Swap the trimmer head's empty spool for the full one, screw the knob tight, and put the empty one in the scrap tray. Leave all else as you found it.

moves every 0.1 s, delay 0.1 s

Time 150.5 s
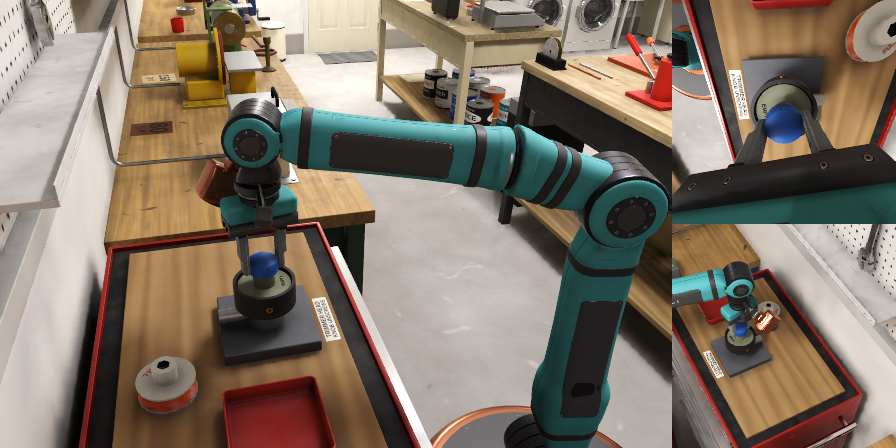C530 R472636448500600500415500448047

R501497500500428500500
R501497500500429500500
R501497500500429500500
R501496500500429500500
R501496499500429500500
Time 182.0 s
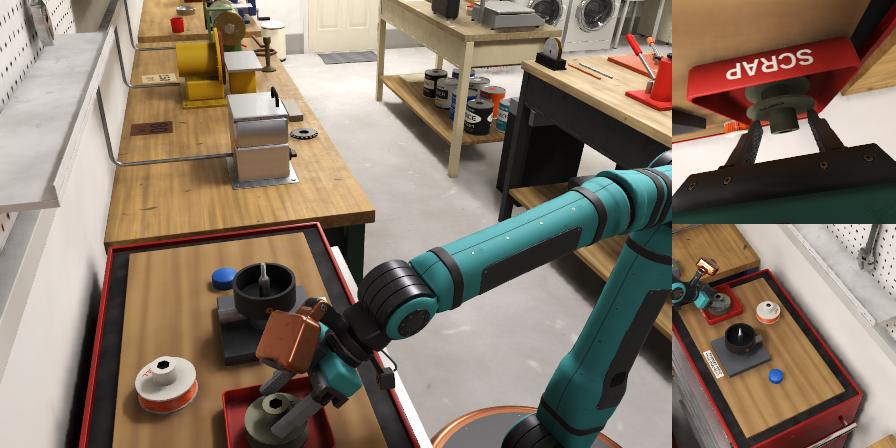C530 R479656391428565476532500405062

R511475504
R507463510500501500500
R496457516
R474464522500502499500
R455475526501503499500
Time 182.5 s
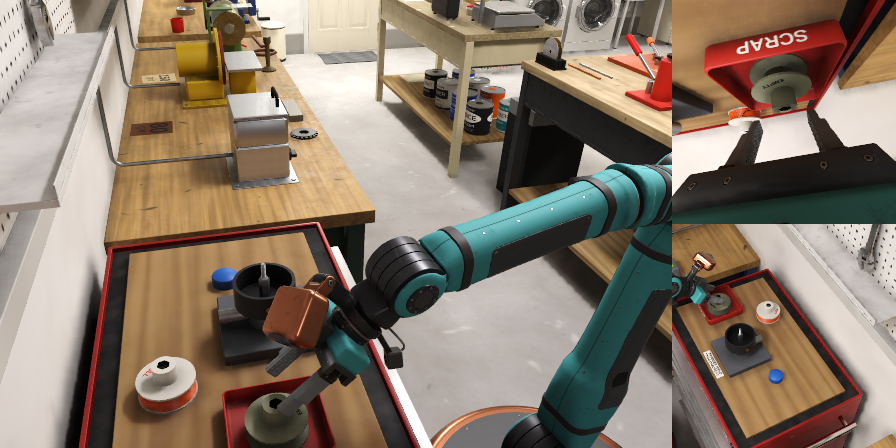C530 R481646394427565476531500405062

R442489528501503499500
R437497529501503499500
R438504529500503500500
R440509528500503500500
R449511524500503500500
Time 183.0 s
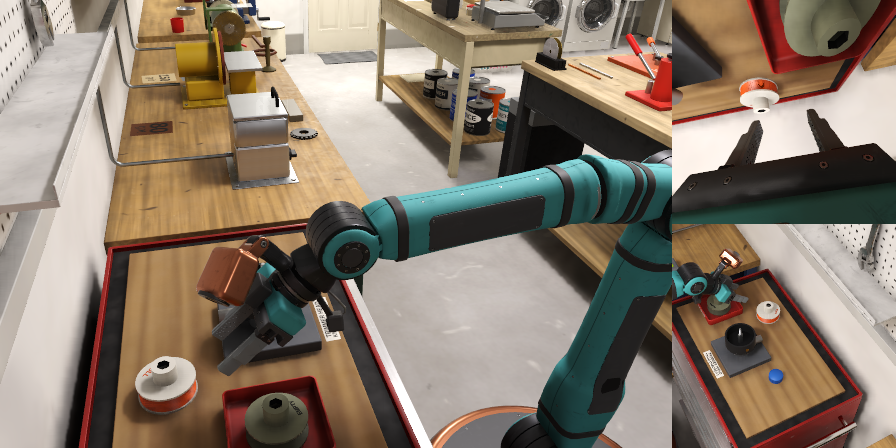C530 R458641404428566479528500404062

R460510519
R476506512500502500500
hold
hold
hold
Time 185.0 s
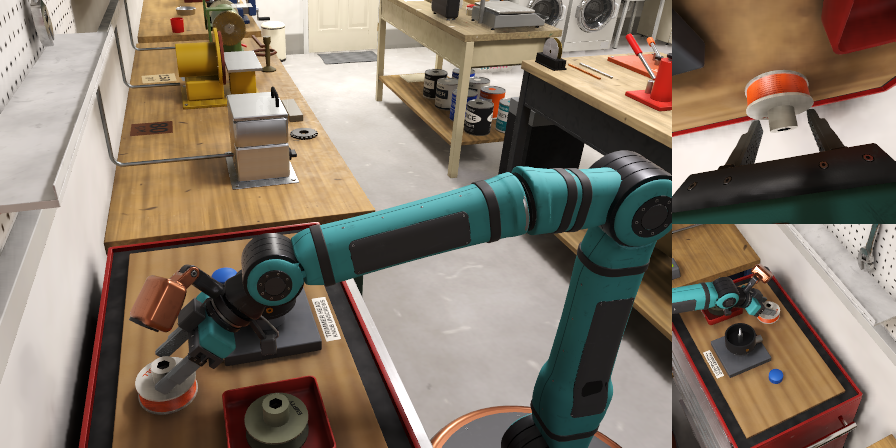C530 R436657410428567481525500403062

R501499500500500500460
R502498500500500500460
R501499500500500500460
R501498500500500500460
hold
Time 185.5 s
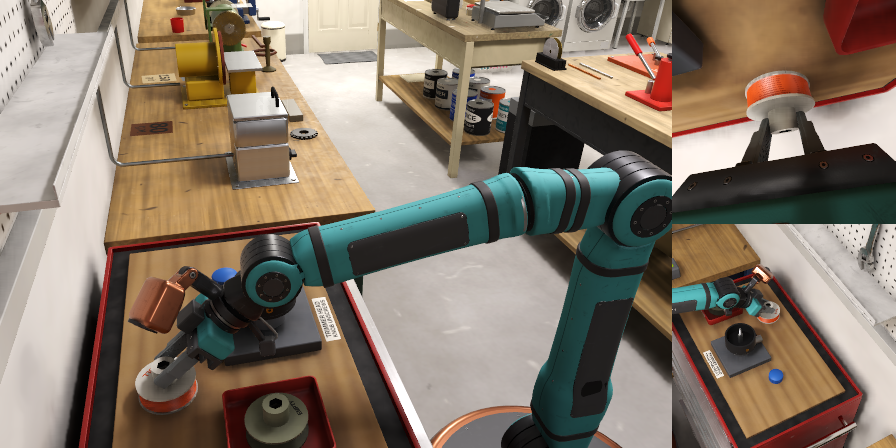C530 R436657410428567481525500403035

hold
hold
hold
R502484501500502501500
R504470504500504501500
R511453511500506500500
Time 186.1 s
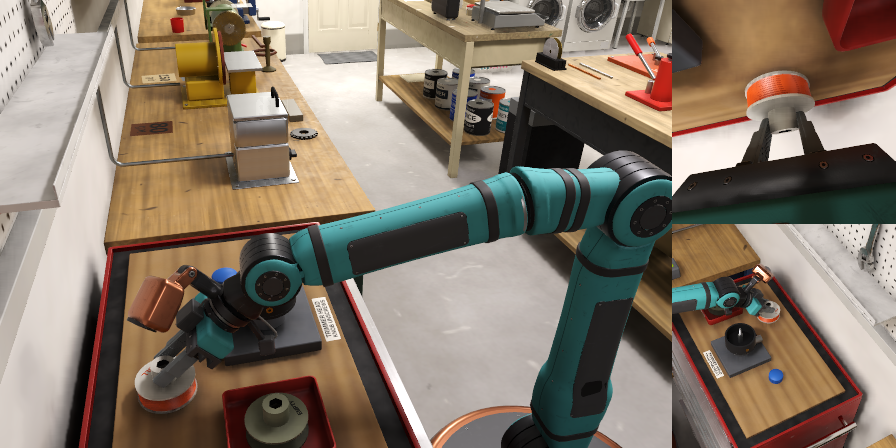C530 R436655410427567482524500403034

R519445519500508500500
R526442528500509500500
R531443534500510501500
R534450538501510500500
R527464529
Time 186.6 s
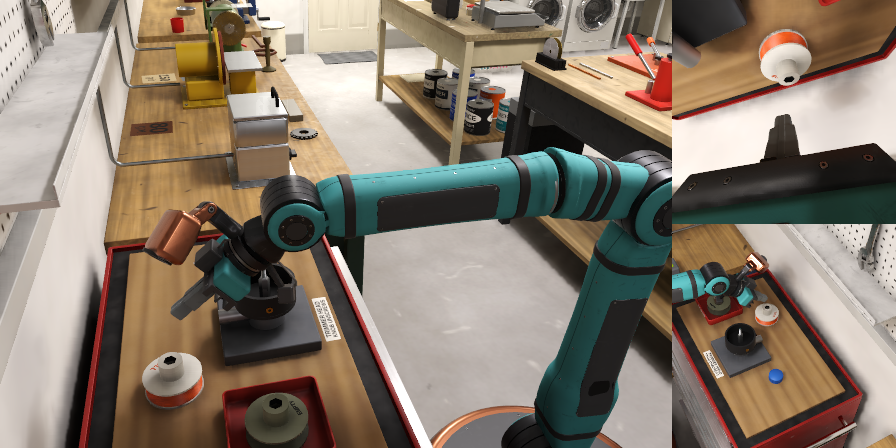C530 R444633420426566491512499401000

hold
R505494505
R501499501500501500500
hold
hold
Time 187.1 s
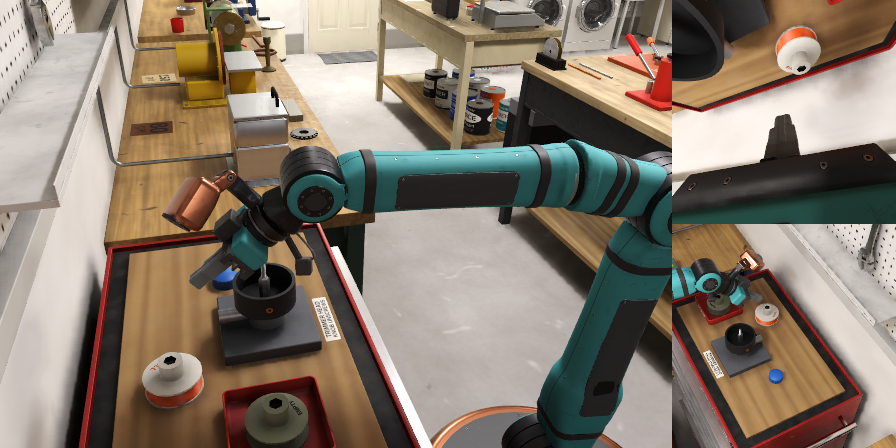C530 R449627426426567495507500400000

hold
R501500499500500500540
R498509494500498499540
R495519486500496498540
R490532478500493497532
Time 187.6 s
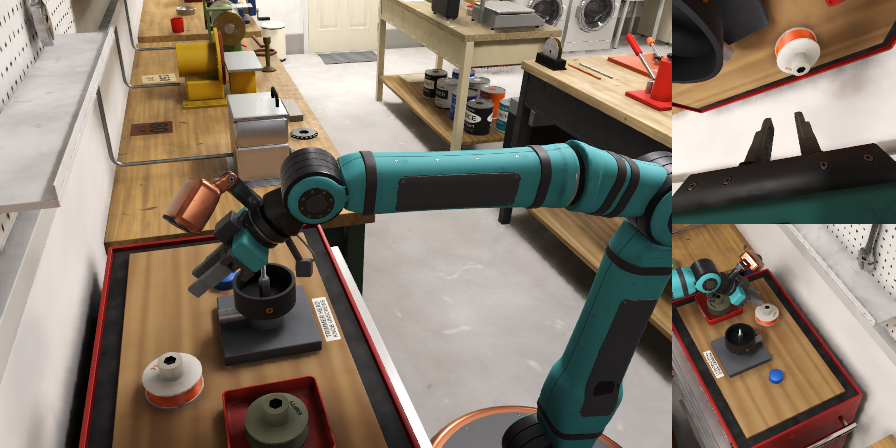C530 R449628425426567494508500400041

R488539473500492497500
R488538474500492497500
R491531478500493498500
R495519487
hold
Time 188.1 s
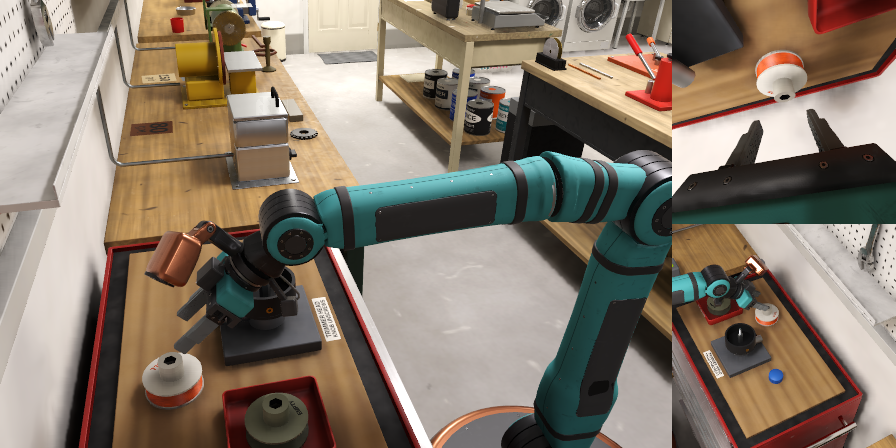C530 R445642415430570488517500402062

R501500499500499500500
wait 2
R501499500
R499505499
R494517498
R490527497
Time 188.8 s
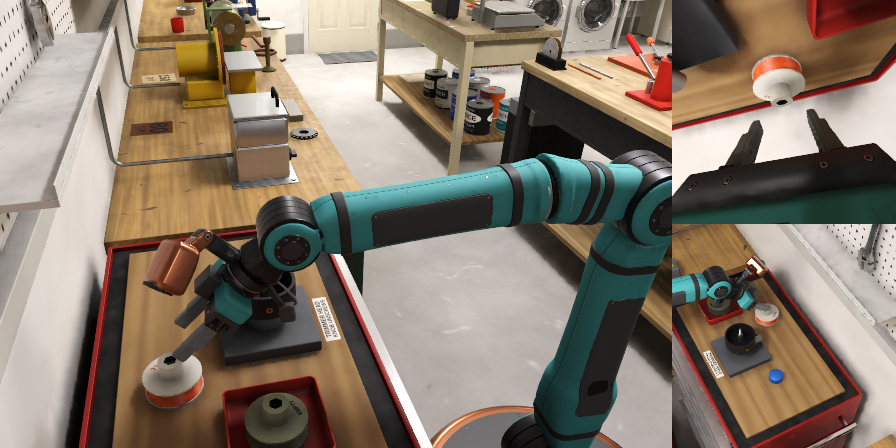C530 R444645414430570486520500402062

R487531497
R488526498
R490518498
R494511499
R497505499
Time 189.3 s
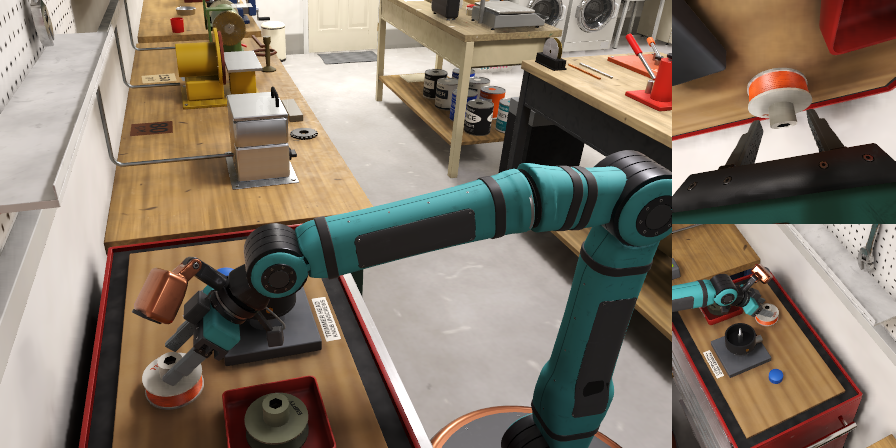C530 R439656413430570486520500402062

hold
hold
R501499500500500500460
R501499500500500500460
R501499500500500500460
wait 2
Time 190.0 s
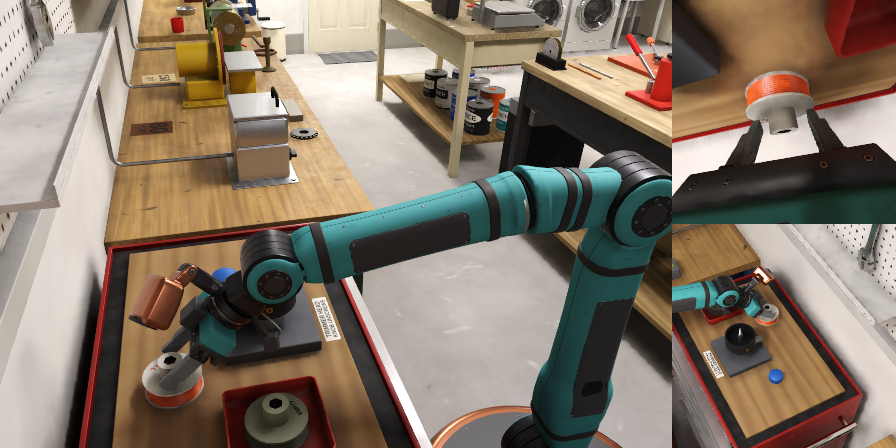C530 R438658412430570486520500402062

R501498500500500500460
R501498500500500500462
hold
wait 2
R502485501500501500500
R504471503500503500500
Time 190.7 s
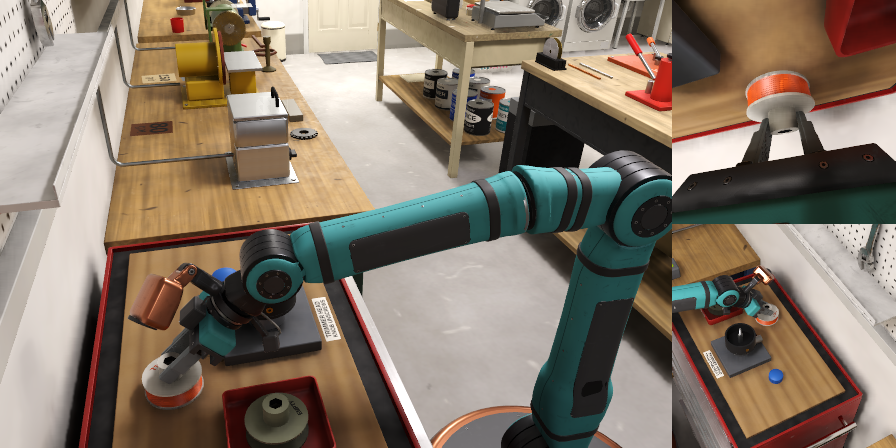C530 R438657412430570486520500402034

R510454510500505500500
R517445518500506500500
R524442526500506501500
R529443531500506501500
R533448535501507501500
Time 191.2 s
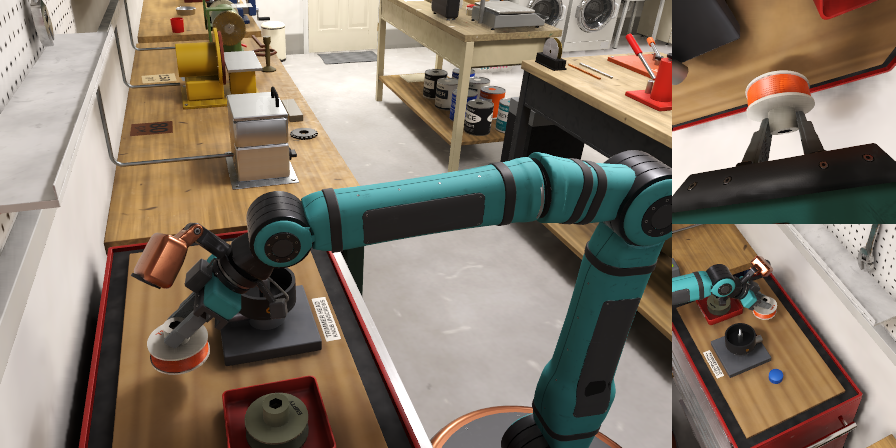C530 R442641417430571490513500401034

R536453538501507500500
R539459541500507500500
R542465544500507500500
R544473547500507500500
R543481546501507500500
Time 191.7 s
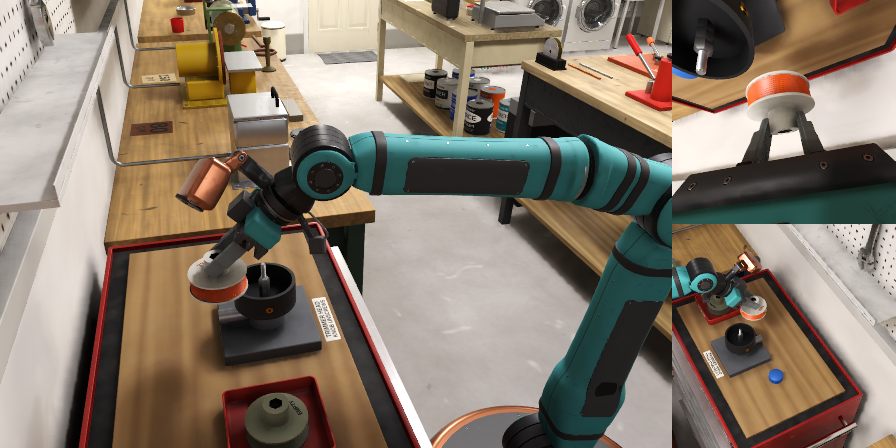C530 R455623431429570496505500400034

R535497537501506500500
R524510525500505500500
R512514513500504499500
hold
hold
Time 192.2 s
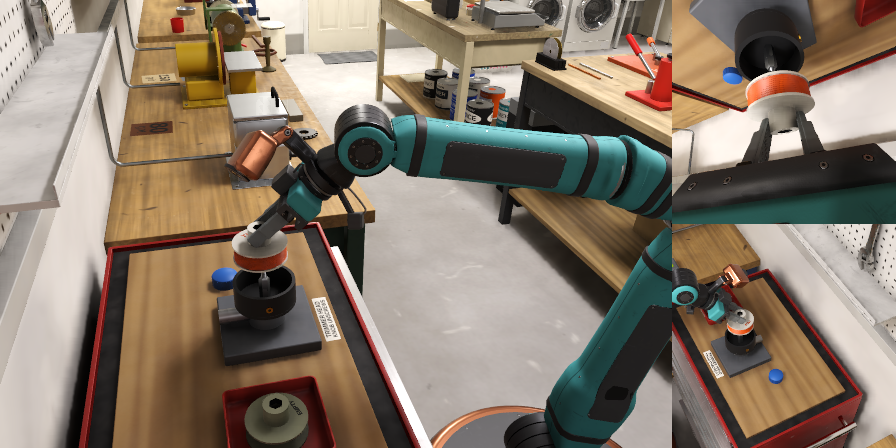C530 R469621447429570503496500400034

hold
hold
R501507501
R501516501
R501523501500499501500
R501523500
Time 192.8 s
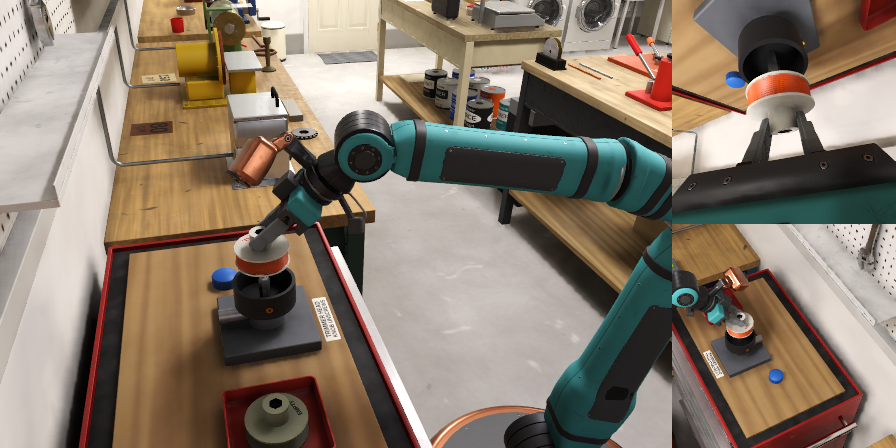C530 R470622448429571504495500400034

R501520500
R501517500500500500500
R501517501
R502518501
R501520501
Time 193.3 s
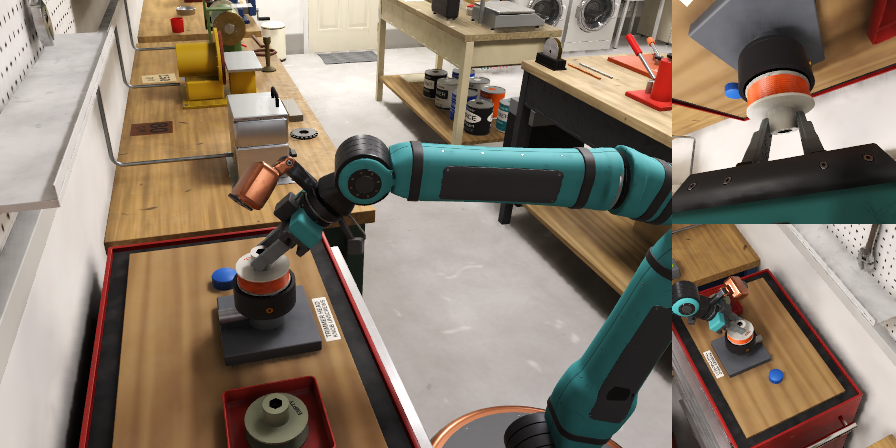C530 R469633448429570503496500400034

R502521500
R501517500
R501513500
hold
hold
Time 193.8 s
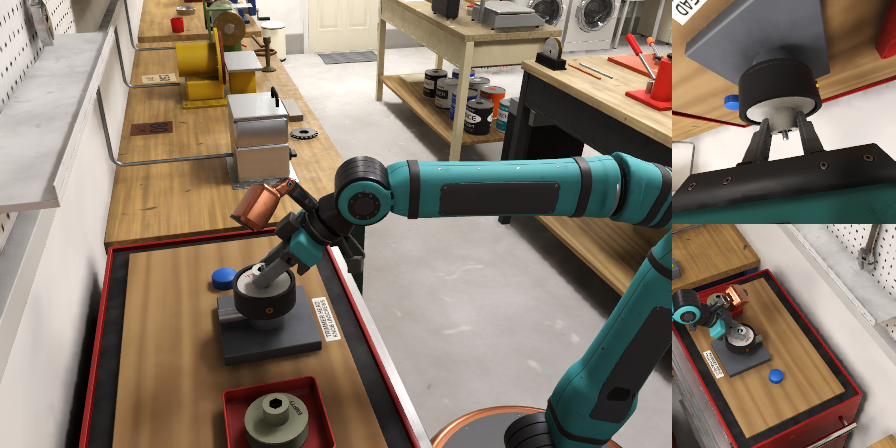C530 R469641448429570503495500400034

hold
R501501500
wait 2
R501501501500500499528
hold
R501501501
hold
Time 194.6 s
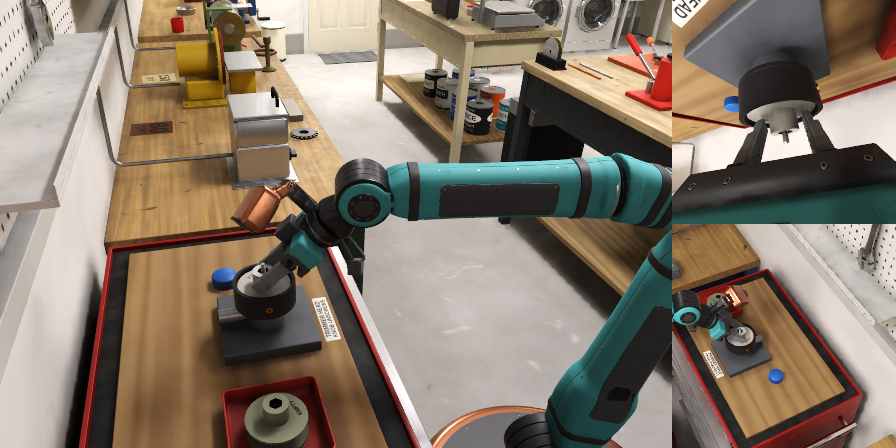C530 R469642448429570503495500400060

R504492500
R507482500
R510469502500499499500
R510460505500498497500
R502464513500496493511
